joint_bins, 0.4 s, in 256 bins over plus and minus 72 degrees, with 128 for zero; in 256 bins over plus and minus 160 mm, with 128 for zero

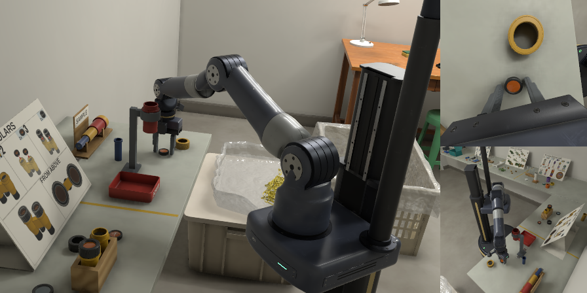R joints 84 75 35 0 70 -129, 126 -648 797, 0 0 -100, -71 71 0, 48. Torso joints 480. Base. Camera 878 844 1579, -50 -76 -41, -85 52 8

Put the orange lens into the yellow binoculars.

128 128 127 128 128 129 74 128 128 128 128
